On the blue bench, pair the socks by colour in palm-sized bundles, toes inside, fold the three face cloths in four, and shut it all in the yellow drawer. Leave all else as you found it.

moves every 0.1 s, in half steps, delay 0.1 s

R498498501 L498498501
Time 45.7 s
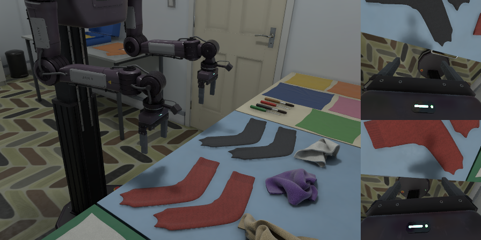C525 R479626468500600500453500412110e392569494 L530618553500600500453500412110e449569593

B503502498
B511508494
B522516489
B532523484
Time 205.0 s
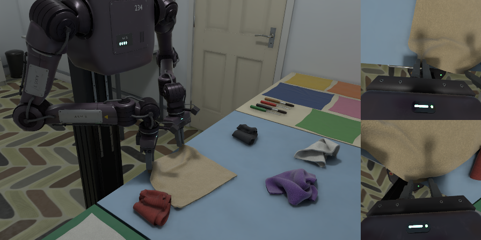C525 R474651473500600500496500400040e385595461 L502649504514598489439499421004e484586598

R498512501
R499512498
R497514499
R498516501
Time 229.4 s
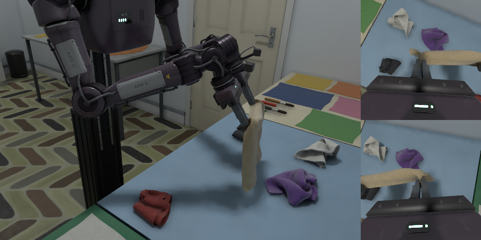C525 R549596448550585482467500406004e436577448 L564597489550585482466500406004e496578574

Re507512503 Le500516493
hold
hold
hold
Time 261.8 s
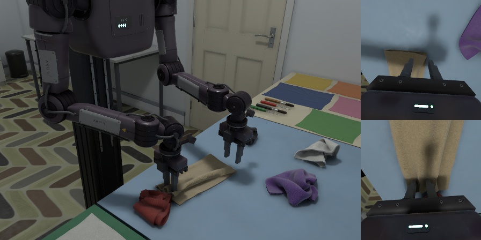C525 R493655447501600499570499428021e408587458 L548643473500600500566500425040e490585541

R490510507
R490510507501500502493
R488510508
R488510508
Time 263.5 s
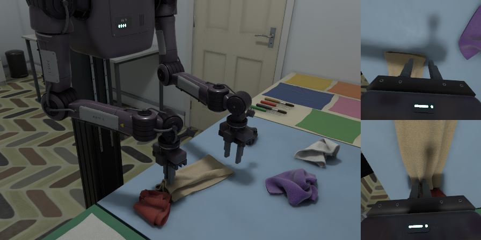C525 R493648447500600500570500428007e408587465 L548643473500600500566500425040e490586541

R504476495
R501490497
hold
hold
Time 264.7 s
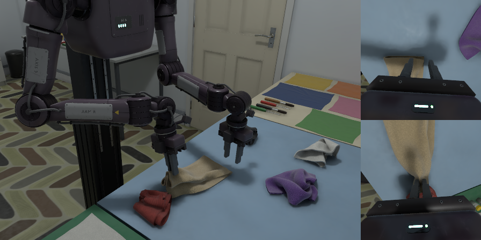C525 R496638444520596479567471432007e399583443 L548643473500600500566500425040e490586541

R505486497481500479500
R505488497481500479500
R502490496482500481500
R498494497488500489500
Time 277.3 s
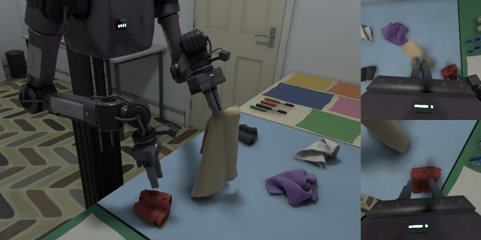C525 R484635428523597488485491401044e390583467 L529588449537588471431506428006e503583543

hold
hold
hold
hold
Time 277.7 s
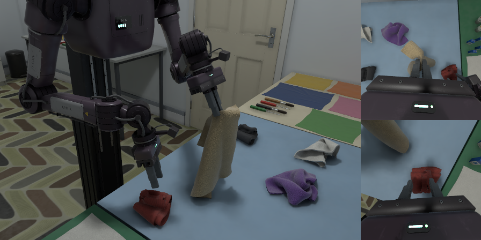C525 R484635428523597488485491401044e390583467 L529588449537588471431506428006e503583543

hold
hold
hold
hold
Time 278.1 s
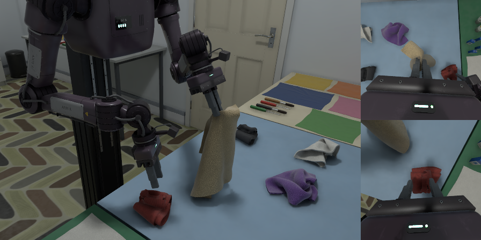C525 R484635428523597488485491401044e390583467 L529588449537588471431506428006e503583543

hold
hold
hold
hold
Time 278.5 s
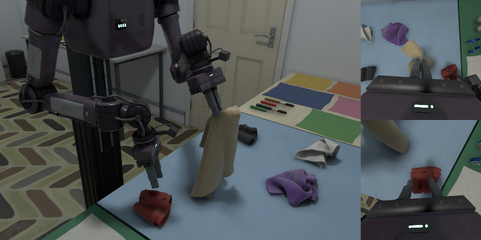C525 R484635428523597488485491401044e390583467 L529588449537588471431506428006e503583543

hold
hold
hold
hold
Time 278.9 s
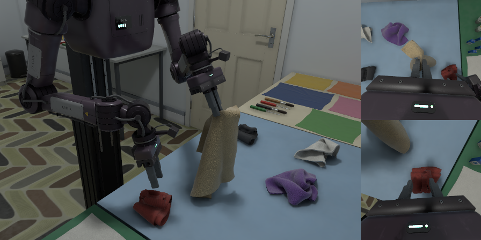C525 R484635428523597488485491401044e390583467 L529588449537588471431506428006e503583543

hold
hold
hold
hold
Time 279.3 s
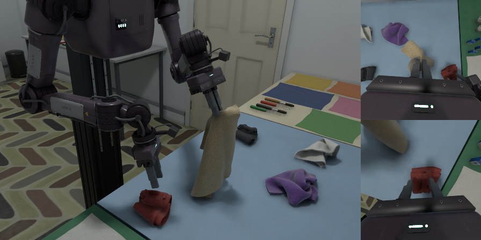C525 R484635428523597488485491401044e390583467 L529588449537588471431506428006e503583543

hold
hold
hold
hold
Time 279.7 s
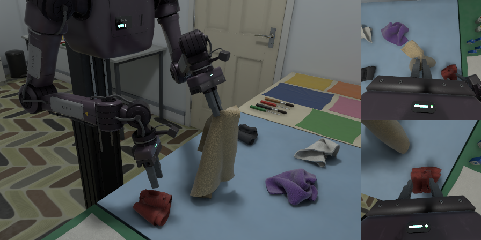C525 R484635428523597488485491401044e390583467 L529588449537588471431506428006e503583543

hold
hold
hold
hold
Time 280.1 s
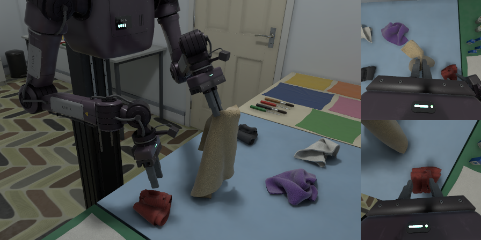C525 R484635428523597488485491401044e390583467 L529588449537588471431506428006e503583543

hold
hold
hold
hold
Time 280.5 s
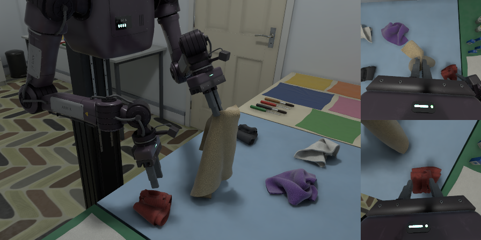C525 R484635428523597488485491401044e390583467 L529588449537588471431506428006e503583543

hold
hold
hold
hold
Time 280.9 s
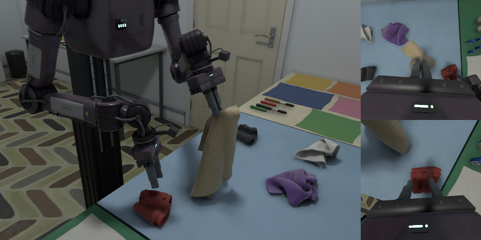C525 R484635428523597488485491401044e390583467 L529588449537588471431506428006e503583543

hold
hold
hold
hold
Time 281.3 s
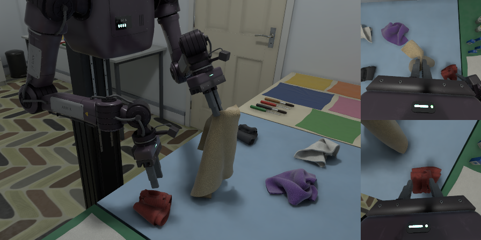C525 R484635428523597488485491401044e390583467 L529588449537588471431506428006e503583543

hold
hold
hold
hold
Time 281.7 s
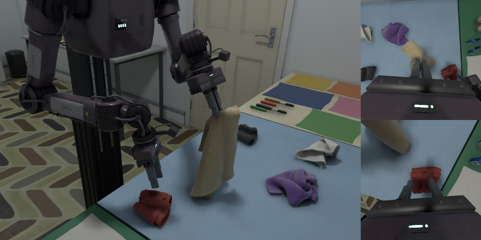C525 R484635428523597488485491401044e390583467 L529588449537588471431506428006e503583543

hold
hold
hold
hold
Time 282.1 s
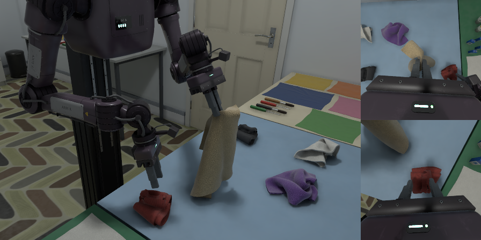C525 R484635428523597488485491401044e390583467 L529588449537588471431506428006e503583543

hold
hold
hold
hold
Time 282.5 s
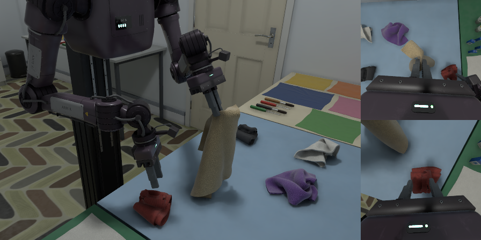C525 R484635428523597488485491401044e390583467 L529588449537588471431506428006e503583543

hold
hold
hold
hold
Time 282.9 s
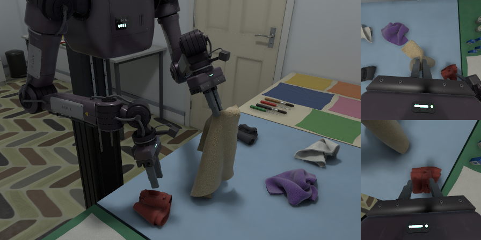C525 R484635428523597488485491401044e390583467 L529588449537588471431506428006e503583543

hold
hold
hold
hold
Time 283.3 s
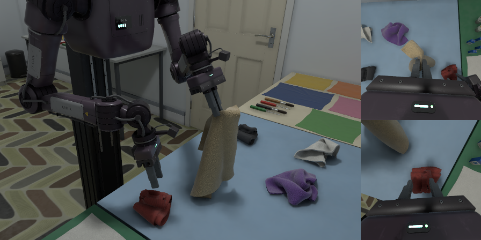C525 R484635428523597488485491401044e390583467 L529588449537588471431506428006e503583543

hold
hold
hold
hold
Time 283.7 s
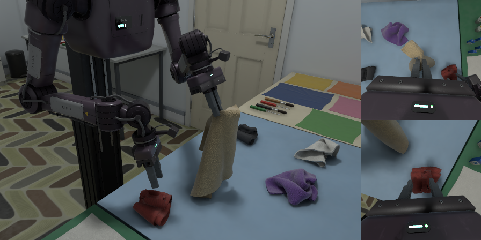C525 R484635428523597488485491401044e390583467 L529588449537588471431506428006e503583543

hold
L498504504501500502500
L498526508505498507500
L499552516508496512500
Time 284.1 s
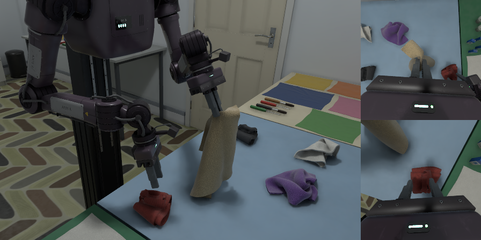C525 R484635428523597488485491401044e390583467 L529589449536589472431505428006e502583543

L500560522508496516500
L502558525508496516500
L504552527508498512500
L509548530506498508500
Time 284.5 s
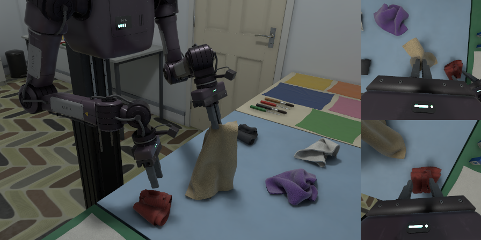C525 R484635428523597488485491401044e390583467 L529603453527594479433502426006e496585546

L512546535505496507500
L513546537505498507500
L517544539505498507500
L518540541505496507500
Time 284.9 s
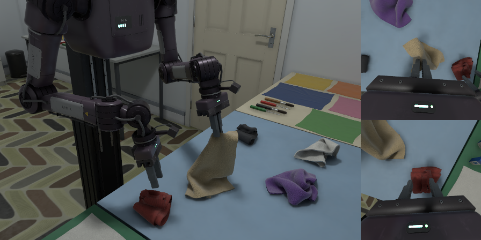C525 R484635428523597488485491401044e390583467 L532613461521596483434501425006e491586550

L519540543505496507500
L521542541505498507500
L519542543506498508500
L519540543506498508500
